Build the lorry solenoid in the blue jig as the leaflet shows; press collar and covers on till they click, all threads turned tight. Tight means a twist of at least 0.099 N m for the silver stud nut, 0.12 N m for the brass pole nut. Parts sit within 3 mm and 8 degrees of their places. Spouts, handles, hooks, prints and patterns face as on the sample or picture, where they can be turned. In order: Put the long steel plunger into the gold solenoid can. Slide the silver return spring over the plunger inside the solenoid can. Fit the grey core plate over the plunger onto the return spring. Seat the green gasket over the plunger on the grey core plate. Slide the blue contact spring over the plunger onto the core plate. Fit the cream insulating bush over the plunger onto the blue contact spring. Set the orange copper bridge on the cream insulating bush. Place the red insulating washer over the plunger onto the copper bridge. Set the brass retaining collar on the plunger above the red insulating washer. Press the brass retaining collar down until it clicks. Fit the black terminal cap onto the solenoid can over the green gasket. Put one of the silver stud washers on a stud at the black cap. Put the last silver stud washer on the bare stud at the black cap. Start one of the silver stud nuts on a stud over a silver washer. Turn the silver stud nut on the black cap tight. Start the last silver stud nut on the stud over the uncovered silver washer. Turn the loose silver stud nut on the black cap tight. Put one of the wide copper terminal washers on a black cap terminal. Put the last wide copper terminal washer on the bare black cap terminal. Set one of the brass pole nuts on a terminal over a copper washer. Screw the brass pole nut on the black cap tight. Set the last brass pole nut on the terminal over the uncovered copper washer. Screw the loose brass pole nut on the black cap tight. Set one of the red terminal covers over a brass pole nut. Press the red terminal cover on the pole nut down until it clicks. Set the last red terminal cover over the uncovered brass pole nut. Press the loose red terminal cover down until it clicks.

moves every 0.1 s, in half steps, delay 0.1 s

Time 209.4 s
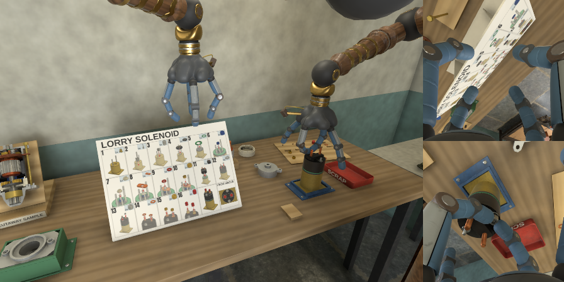C525 R587608441497600498586504551008t500487662i620500675m500514662r380500675e679506484 L484563424500600500599500516083t500551679i552500679m500449678r448500679e441471331

R501500498505570489500t500507495
R498500499503588484500
R498500499501594484500t500505496i499500500m500491494r501500501
R501500498501562490500t500502499i501500500m500496498r499500500e488538490
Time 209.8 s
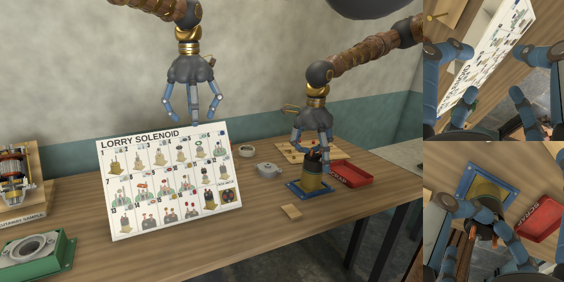C525 R587608441507600499599493492008t500487662i616500676m500515663r384500676e675514482 L484563424500600500599500516083t500551679i552500679m500449678r448500679e441471331

R501500498501518496500t500499500i501500500m501500500
R502500499501480502500t500498500m500501500
R504500499502454509500t500498500m500501499
R504500501499432512500t500497500m500502499
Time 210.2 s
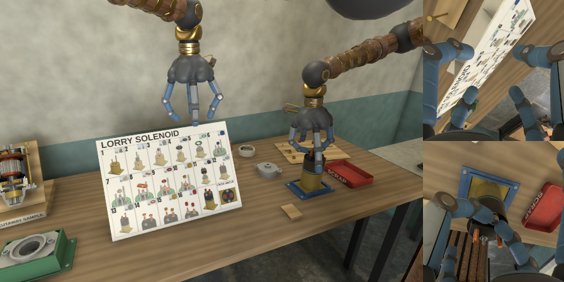C525 R587608441506600500600494499011t500485662i617500676m500516663r383500676e675514482 L484564424500600500599500516083t500551679i552500679m500449678r448500679e441471331

R504498501497414516500
R504498501496408515500
R504498499492412514500m500501500
R502498499491422510500t500502501i529500481m500498501r471500481
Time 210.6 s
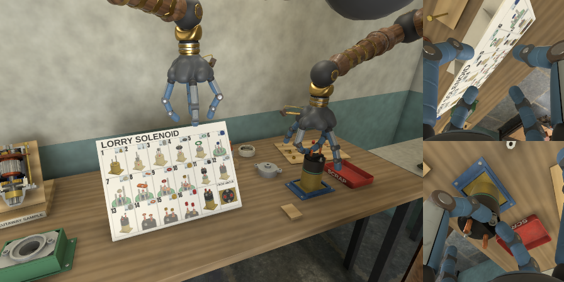C525 R587608441496600497579505561015t500483662i617500676m500518662r383500676e679504484 L484563424500600500599500516083t500551679i552500679m500449678r448500679e441471331

R501496498502454501500t500504501m500496501
R499496498511490491500t500499500m500495500
R501496498509524490500t500498500m500494500
R502498499503550497500t500501499i502500498m500498499
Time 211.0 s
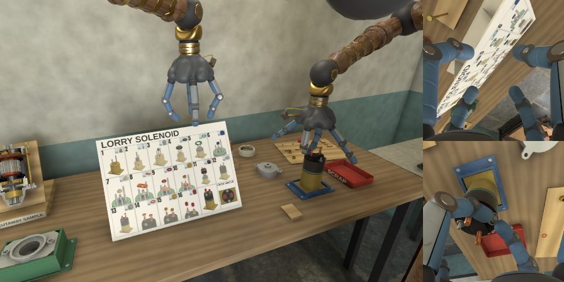C525 R586608441500600500571500571012t500483663i645500658m500515664r355500658e674501485 L484564424500600500599500516083t500551679i552500679m500449678r448500679e441471331

R505500497500574500500t500506498i499500501m500494495r502500502e524548490
R505500497500590500500t500509495i495500504m500490491r508500506
R505500497500600500500t500508495i492500507m499488490
R503498497500602500500i492500507m498489491r507500506
